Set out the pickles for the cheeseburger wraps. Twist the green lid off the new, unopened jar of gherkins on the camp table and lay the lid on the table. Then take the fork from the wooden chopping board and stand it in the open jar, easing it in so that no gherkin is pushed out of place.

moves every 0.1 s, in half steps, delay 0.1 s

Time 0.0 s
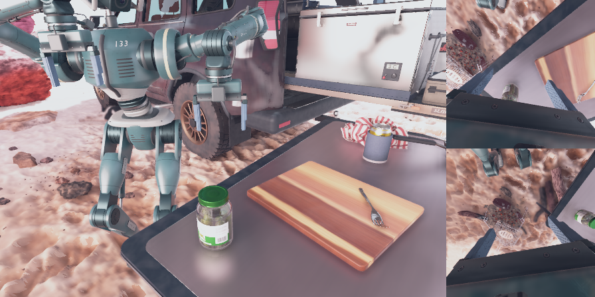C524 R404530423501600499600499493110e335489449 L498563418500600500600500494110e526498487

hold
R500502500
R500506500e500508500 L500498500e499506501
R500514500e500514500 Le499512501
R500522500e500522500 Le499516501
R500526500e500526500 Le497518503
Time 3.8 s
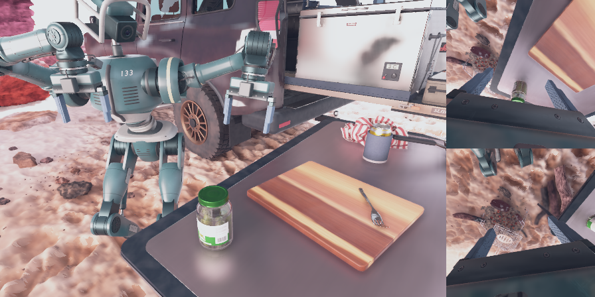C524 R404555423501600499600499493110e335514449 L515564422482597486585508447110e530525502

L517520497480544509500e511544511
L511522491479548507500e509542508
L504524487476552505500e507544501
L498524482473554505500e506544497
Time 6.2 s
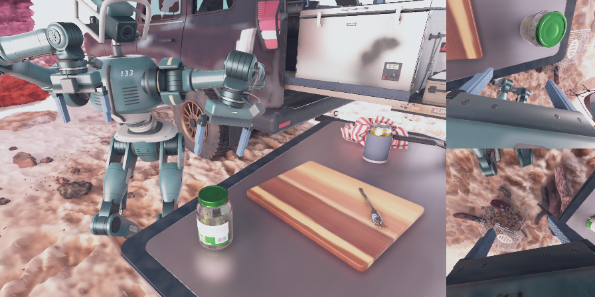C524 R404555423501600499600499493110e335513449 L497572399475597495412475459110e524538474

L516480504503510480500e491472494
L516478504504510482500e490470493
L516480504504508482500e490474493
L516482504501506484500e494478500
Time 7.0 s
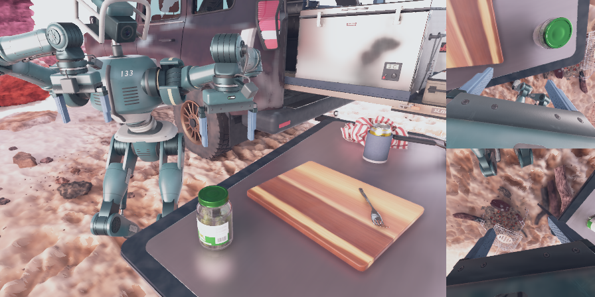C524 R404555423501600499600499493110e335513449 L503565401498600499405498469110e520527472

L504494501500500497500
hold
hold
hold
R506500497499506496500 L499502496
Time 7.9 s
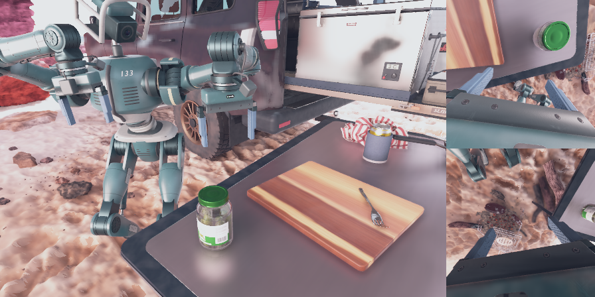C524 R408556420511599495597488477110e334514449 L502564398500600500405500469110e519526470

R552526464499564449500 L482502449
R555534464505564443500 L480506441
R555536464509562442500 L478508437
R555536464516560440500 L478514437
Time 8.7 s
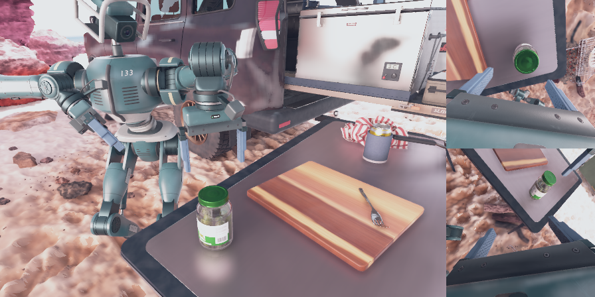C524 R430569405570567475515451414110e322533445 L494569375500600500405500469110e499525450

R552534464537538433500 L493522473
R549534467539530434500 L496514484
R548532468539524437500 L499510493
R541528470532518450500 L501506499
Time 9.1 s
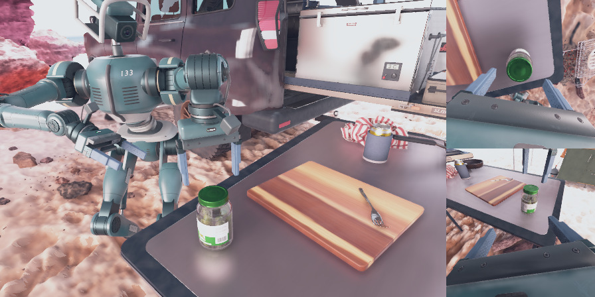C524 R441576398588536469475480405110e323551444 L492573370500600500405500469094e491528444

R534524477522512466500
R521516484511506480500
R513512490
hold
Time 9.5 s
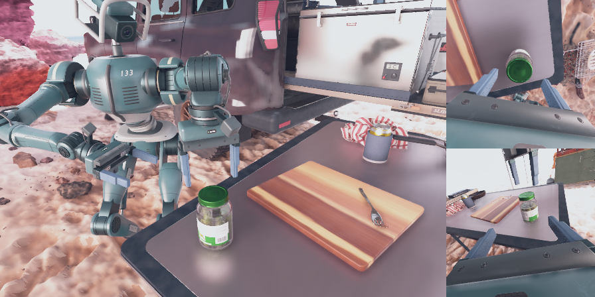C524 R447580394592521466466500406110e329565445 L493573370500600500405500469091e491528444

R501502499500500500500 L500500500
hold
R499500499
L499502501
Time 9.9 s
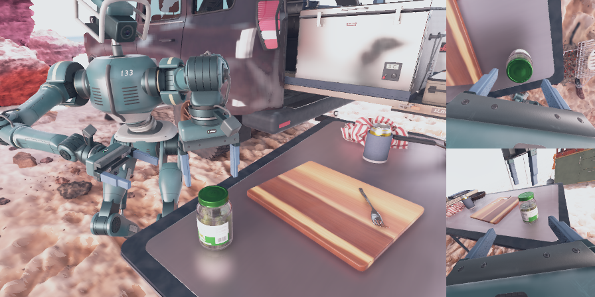C524 R447581393592521466466500406110e330566445 L493573370500600500405500469091e491528444

L500508503
L501514504
L501528507
L501540507
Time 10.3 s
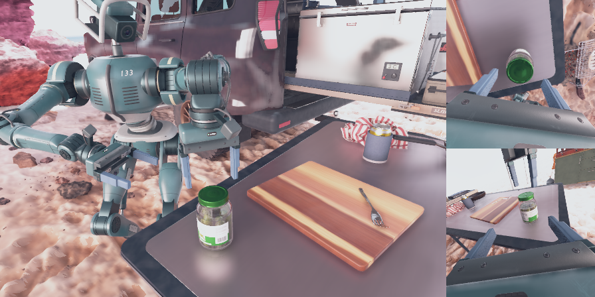C524 R447581393592521466466500406110e330566445 L493575371500600500405500469091e493529445

L500544506
L500540503
L501526501
L500516500
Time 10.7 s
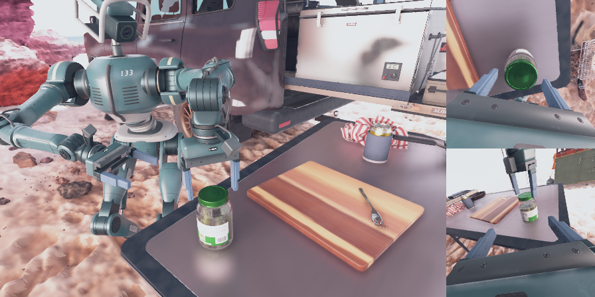C524 R447581393592521466466500406110e330566445 L493584372500600500405500469091e496532446

hold
hold
hold
L500500500500500500460
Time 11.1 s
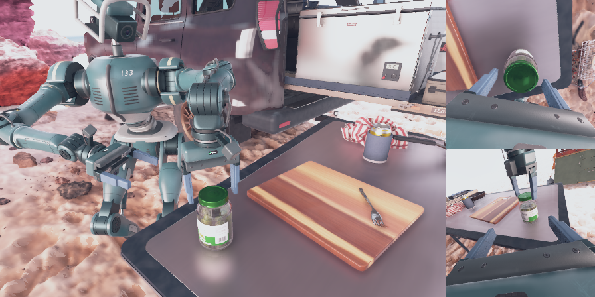C524 R447581393592521466466500406110e330566445 L493585372500600500405500469091e497533446

L500500500500500500460
L500500500500500500460
L500500500500500500460
L500500500500500500460
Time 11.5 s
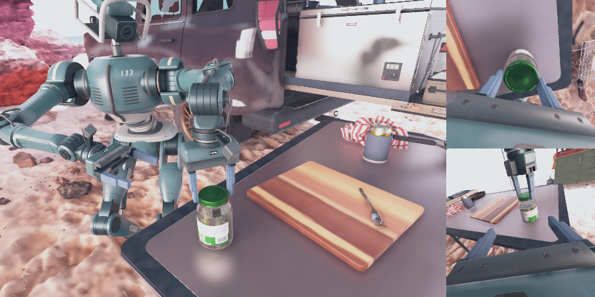C524 R447581393592521466466500406110e330566445 L493585372500600500405500469069e497533446

L500500500500500500490
L500500500500500500490
L500500500500500500490
hold
hold
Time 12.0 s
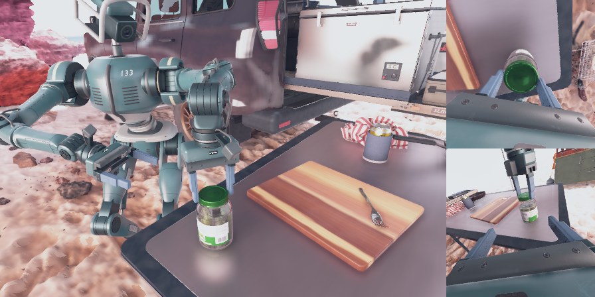C524 R447581393592521466466500406110e330566445 L493585372500600500405500469068e497533446

hold
hold
L500498500
L500496500
L499490501
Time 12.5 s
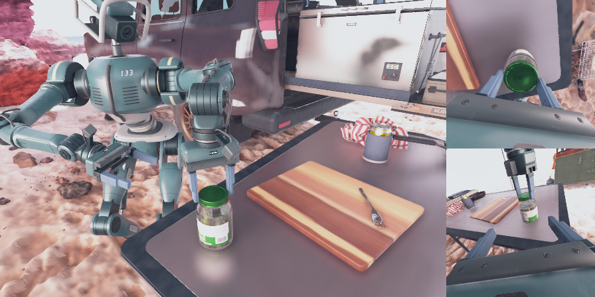C524 R447581393592521466466500406110e330566445 L493585372500600500405500469068e497533446

L496484501500502500500e497486503
L485478507500504500500
L472474514499506499500
L458474526500508500500
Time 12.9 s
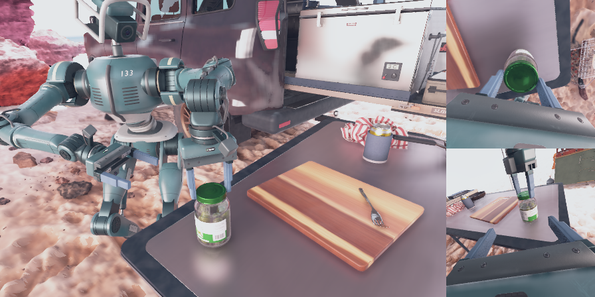C524 R447581393592521466466500406110e330566445 L491583372500600500404500471068e497531447

L445478533499510501500
L430486540500512503500
L421492543500514500500e511486511
L423494542500514500500e506486508
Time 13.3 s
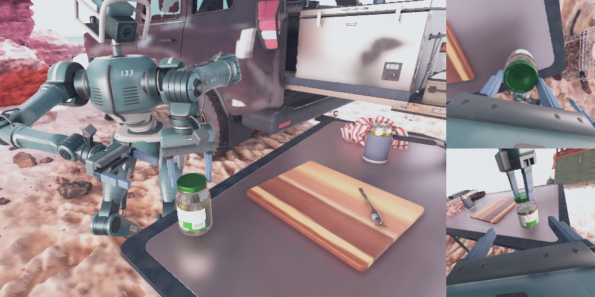C524 R447581393592521467466500406110e330566445 L478580379500600500402500478068e501529451

L431494539500512500500e503490506
L448494530501510501500e500494503
L462496522501508501500e499494501
L478496512
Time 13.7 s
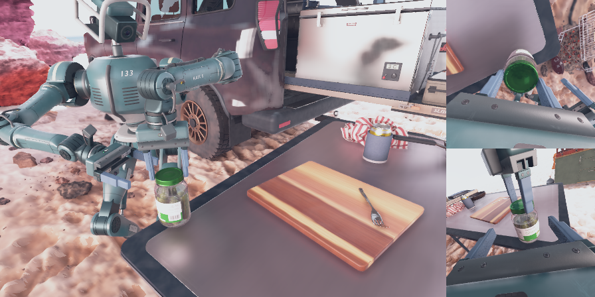C524 R447581393592521466466500406110e330566445 L465580386500600500401500487068e502527452

L489494506
L497494503
hold
hold
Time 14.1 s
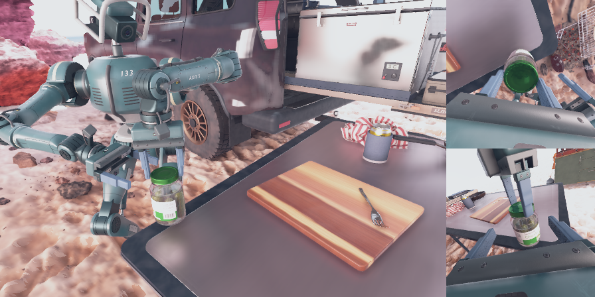C524 R447581393592521466466500406110e330566445 L463580388500600500401500488068e502526452

hold
R508508497
R520520491
R539534480
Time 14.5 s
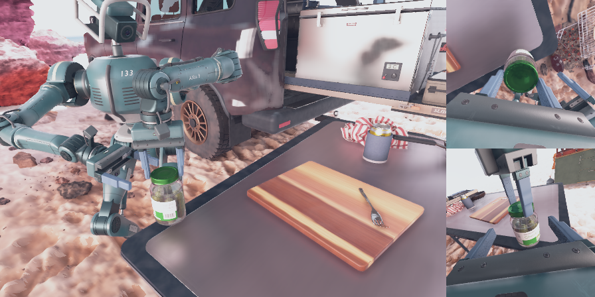C524 R448582393592521466466500406110e330567445 L463580388500600500401500488068e502526452

R555544472
R565540471
R563528472499500499460
R549514481500500500460
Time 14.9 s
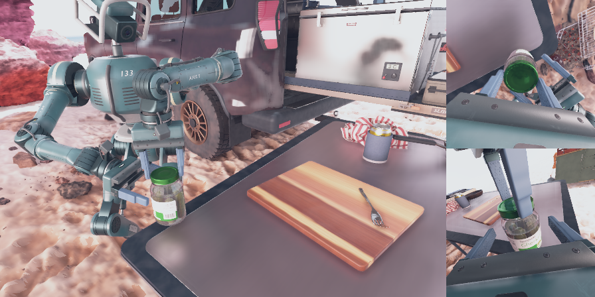C524 R459590387592521467466500406110e345577448 L463580388500600500401500488068e502526452

R531506488500502500460
R513498493500502500460
R504498499500500500460
R500498500500500500460
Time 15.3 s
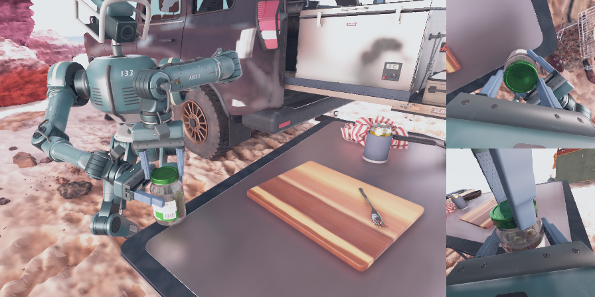C524 R465592385592521467466500406080e356578450 L463580388500600500401500488068e502526452

R500498500500500500490
R500498500500500500490
R500498500500500500490
hold
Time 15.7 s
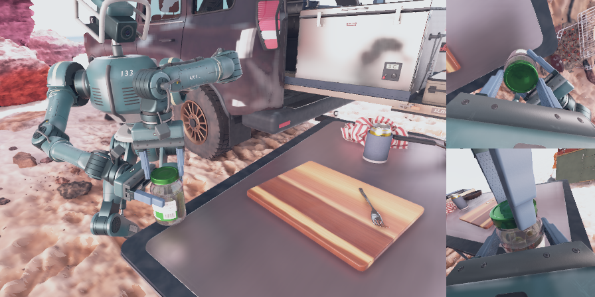C524 R465591385592521467466500406080e356578450 L463580388500600500401500487068e502526452

hold
hold
hold
L499496501500494500500
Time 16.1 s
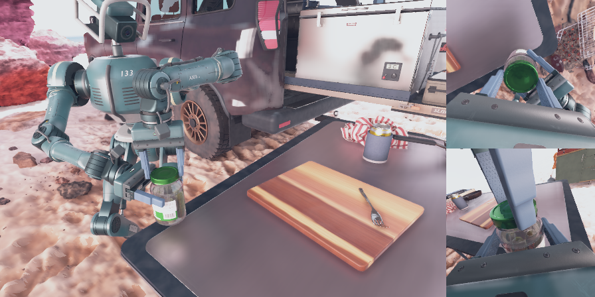C524 R465591385592521467466500406080e356578450 L463580388500600500401500488068e502526452

L499496501500484500500
L500496500500464500500
L501496499499444499500
R501500496 L501496499499422499500e499492501
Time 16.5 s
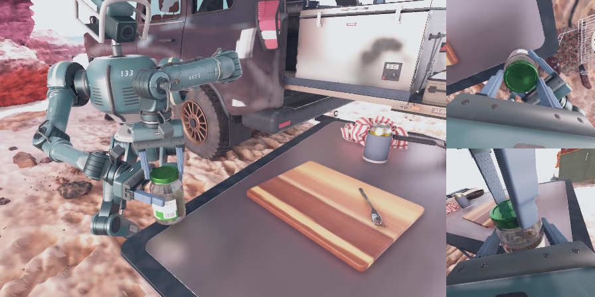C524 R465591385593521469469501405080e357579450 L463580388500600501403500474068e502526452

L501496499499404499500
L501496499500392500500e497488503
L500496500500388500500
L500494500500388500500e497488503
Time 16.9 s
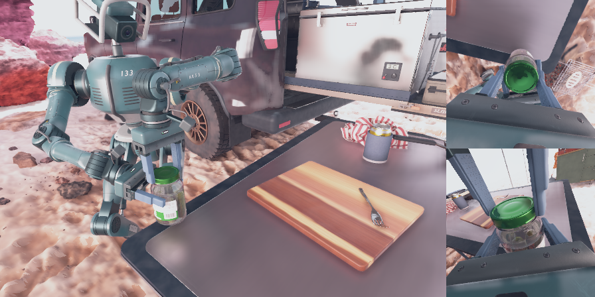C524 R466592385592521467466500406080e357578450 L463580388500600500441500419068e502525452

L501494501500384500500
L501496501500386500500e497486503
L500496503500386500500
L500494503500386500500e496486501
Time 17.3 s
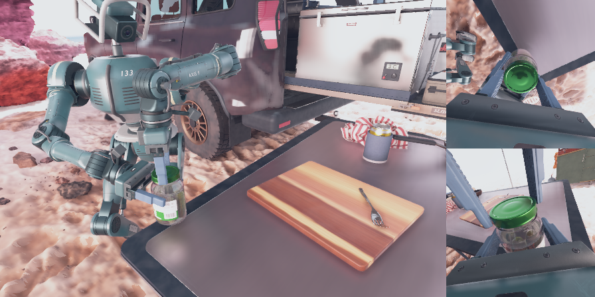C524 R466591385592521467466499406080e357578450 L463580387500600500519500402068e501523452

R497500497501502499500 L500496503500384500500
L500496503501386501500e494486503
R497500497 L499496504501386501500
L499494504501386501500
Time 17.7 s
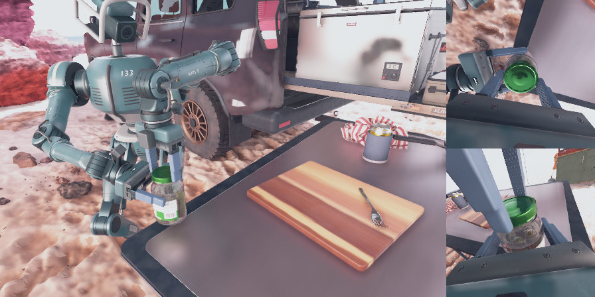C524 R466592385592521467466499406080e356579450 L463580387500600500585500448068e500521453

L499494504501386501500e494484503
L499496504501384501500
L497494506500386500500
L497496506501386501500e501502499
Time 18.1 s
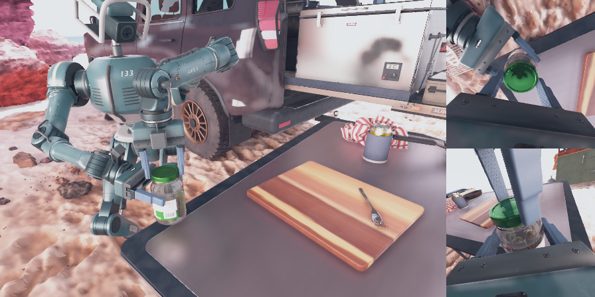C524 R465591385592520467466499406080e356579450 L463580387500600500596500527068e499518453

L497496503501386501500
L497496503501386501500
L496494504500384500500
L496494504500388500500
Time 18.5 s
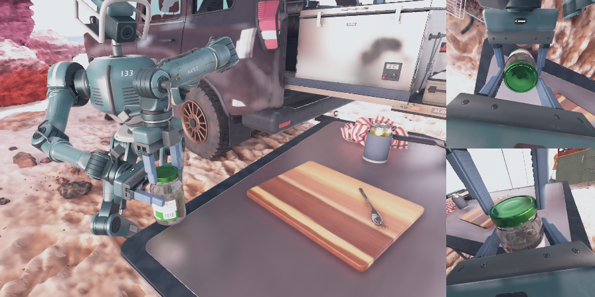C524 R465591385592520467466499406080e356579450 L463580387500600500545500589068e499518453

L497496503501390501500
L497496503501400501500
L497494503500412500500
L499496504500430500500
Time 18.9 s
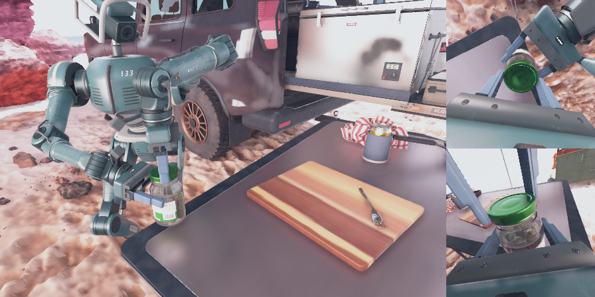C524 R465592385592521466466500406080e356579450 L463579387500600500471500596068e499517453

L500496503500448500500
L500490503500468500500
L499482501500482500500
L499478501
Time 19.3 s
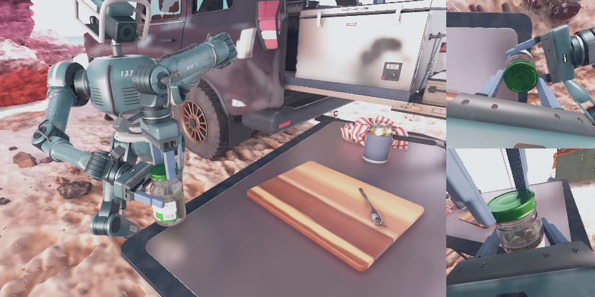C524 R465592385592521466466500406080e356579450 L463577388500600500441500581068e498515454

L500478500
L500484500
hold
hold
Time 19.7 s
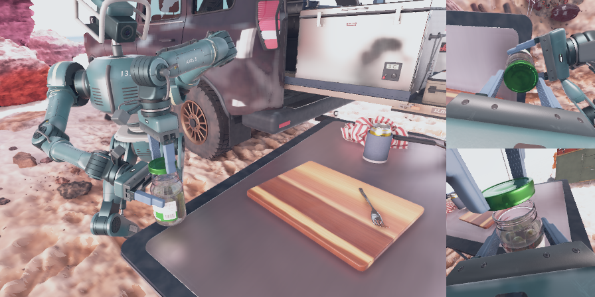C524 R465592385592521466466500406080e356578450 L463573388500600500440500580068e498514454

hold
L511498503500510500500
L527498504500522500500e511500508
L551498508500540500500e531514517
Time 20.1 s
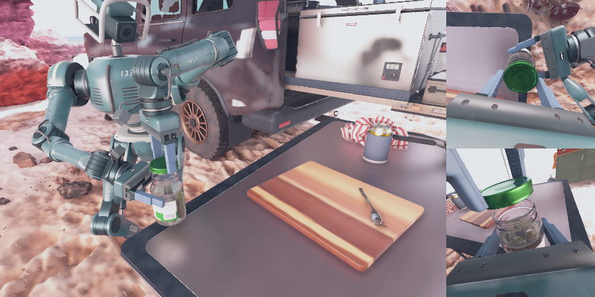C524 R465592385592521466466500406080e356578450 L465573388500600500444500583068e498514455

L575498509500558500500e546528522
L595502512500574500500
L608502513499584499500
L612506514500590497500
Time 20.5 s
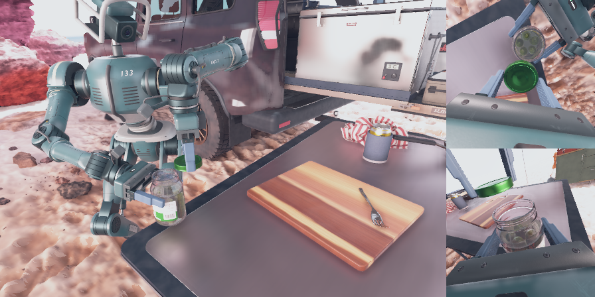C524 R465592385592521466466500406080e356578450 L481573390499600500485500599068e507519459

L608514513501590499500
L591536510501590499500e530528524
L571560510499590499500e526528520
L541584507499590499500e518534510
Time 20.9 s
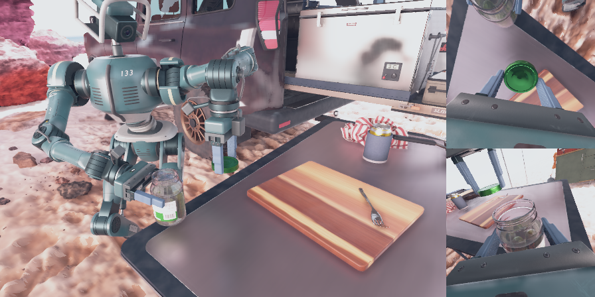C524 R465592385592521466466500406080e356578450 L502579393500600500547500588068e515525466

L521602504500590500500e513540504
L507606501500584500500e506538494
L501602501500576500500e501538490
L499584501499556499500e500530492
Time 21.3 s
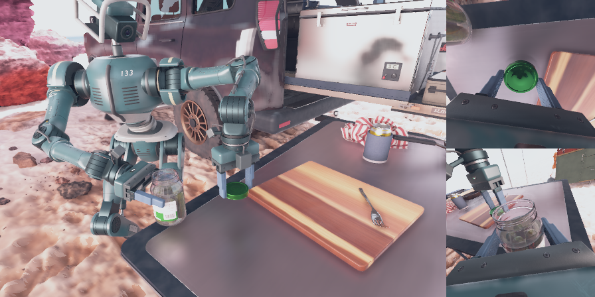C524 R465592385592521466466500406080e356578450 L507600393500600501590500544068e518533467

L497564500499538499500e497520492
L497540500499518501500
L500528500
L500516500500500500500
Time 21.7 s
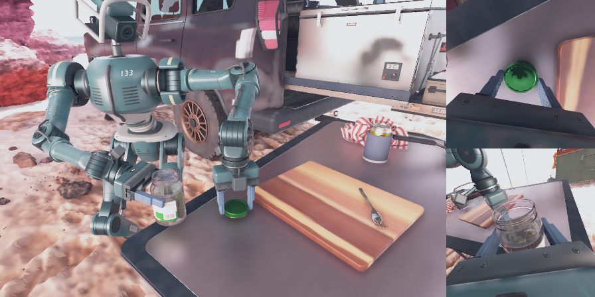C524 R465592385592521466466500406080e356578450 L506612393500600500598500522068e518538465

L500510500
L500504500
hold
L499500501
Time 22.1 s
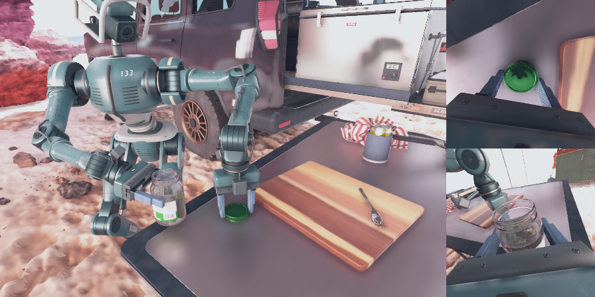C524 R465592385592521466466500406080e356578450 L506615393500600500598500522068e517539465

hold
hold
hold
L500500500
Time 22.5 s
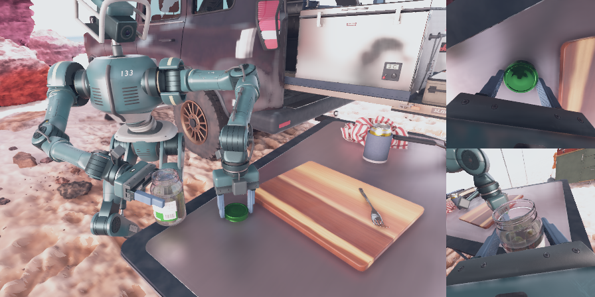C524 R465592385592521466466500406080e356578450 L506615393500600500598500522068e517539465

L500502500
hold
L500504500
hold
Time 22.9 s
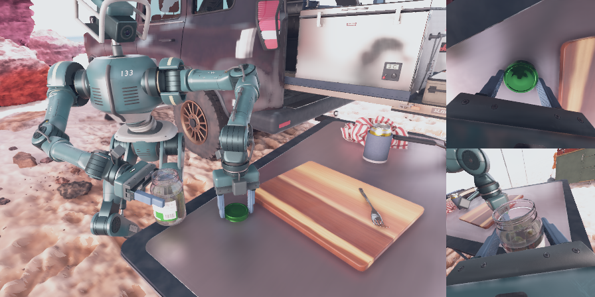C524 R465592385592521466466500406080e356578450 L506615393500600500598500522068e517539464

hold
L500508500499502501515
hold
hold
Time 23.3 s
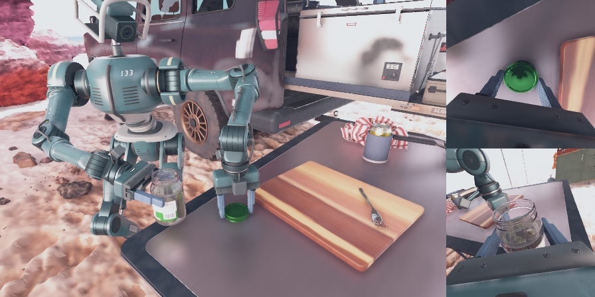C524 R465592385592521466466500406080e356578450 L506615393500600500598500521072e517539464

hold
hold
hold
hold
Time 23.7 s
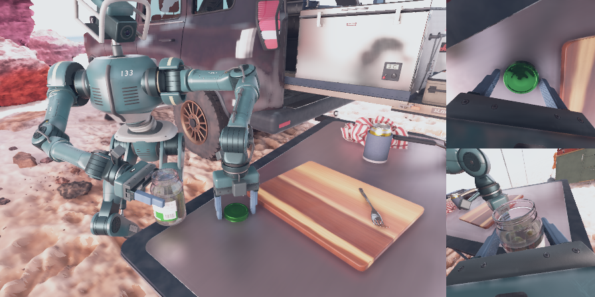C524 R465592385592521466466500406080e356579450 L506616393500600500598500521083e517539464

L500498503
L501484501
L500464500
L503448500499500499500
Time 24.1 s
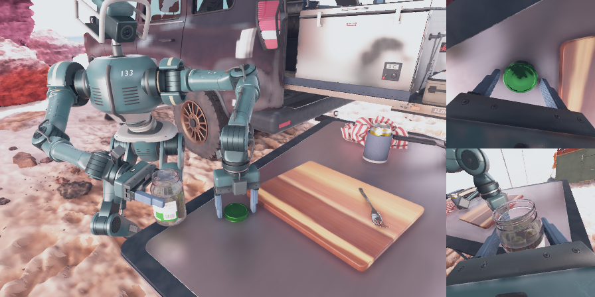C524 R465592385592521466466500406080e356579450 L507614393500600500598500521083e518539465

L510444501
L528456505493500499500
L552472506486500497500e524494538
L581488509480500497500e533506555
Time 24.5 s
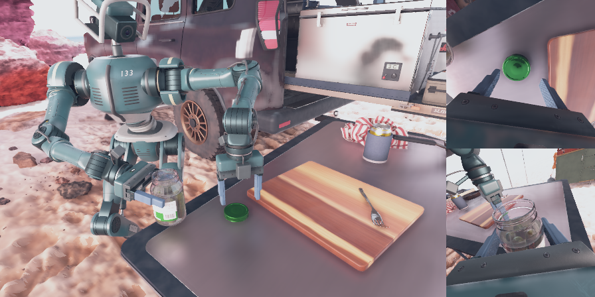C524 R465592385592521467466500406080e356578450 L510604394501600497598500521083e519536468

L603496512476502496500e536512563
L618498514472502495527
L623496514470500493500
L623496514470500493500
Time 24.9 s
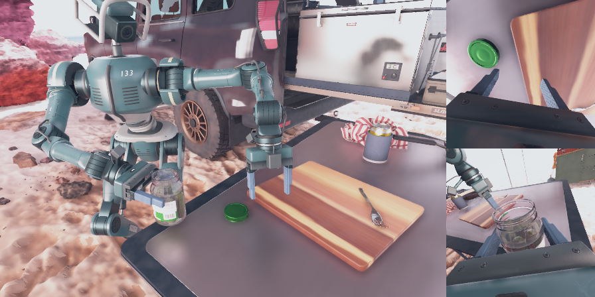C524 R465592385592521466466500406080e356578450 L532603397504598479598501520091e527538481

L623498514470500493500
L622496516470502493500
L622496516470502493500
L620496514472500495500
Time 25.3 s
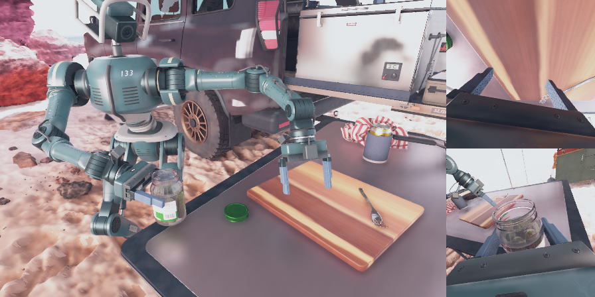C524 R465592385592521466466500406080e356578450 L558602400507591458598501519110e531544493

L615500514473500493500
L598504512477500495500
L576508510483500495500
L548508505487500496500
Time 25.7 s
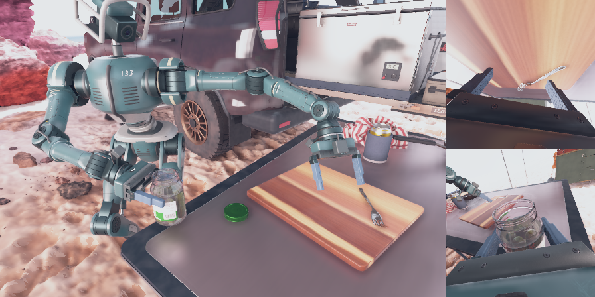C524 R465592385592521466466500406080e356578450 L581603403510581443598501519110e531546495

L524506504
hold
hold
hold
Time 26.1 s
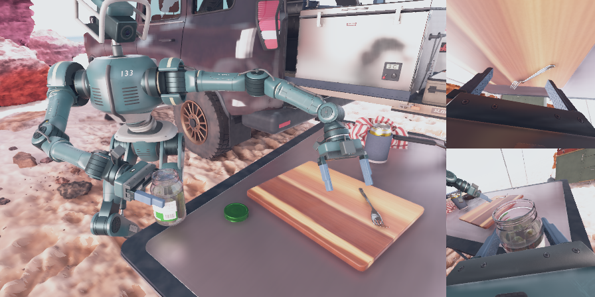C524 R465592385592521466466500406080e356578450 L585604404511579439598500519110e531547493

hold
L501502499
L503504494
L506510489500502500500
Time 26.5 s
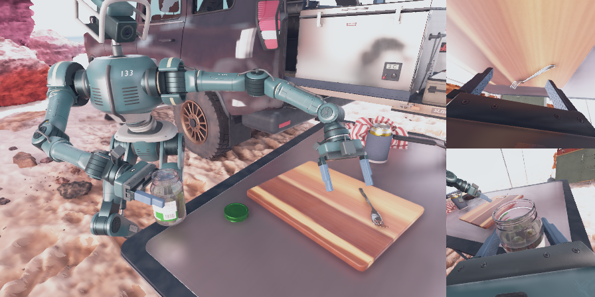C524 R465592385592521466466500406080e356578450 L586604403512579439598500519110e531547493

L507516484
L507520484
L504522490
L501520496
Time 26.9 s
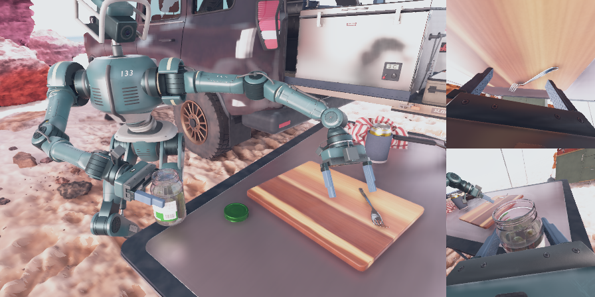C524 R465592385592521466466500406080e356578450 L587608400511579439598500518110e529548486

L500516500
L500508500
L499506501
hold
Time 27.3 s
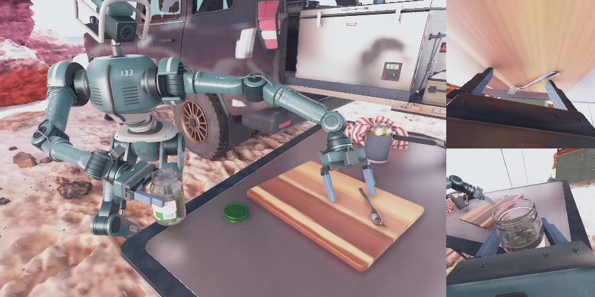C524 R465592385592521466466500406080e356578450 L587610400511578439598500518110e528549484

hold
L499504501
L499502501
L499500501
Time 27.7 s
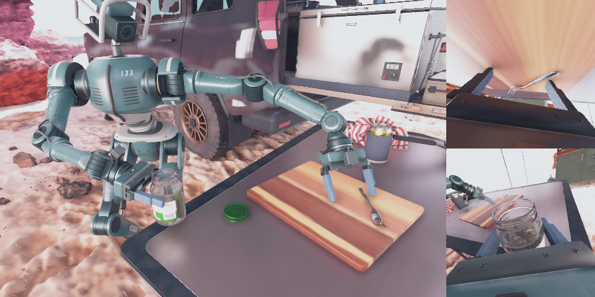C524 R465592385592521466466500406080e356579450 L587610400511578439598500518110e528549484

hold
hold
L499500501501502501460
L500500500500502500460
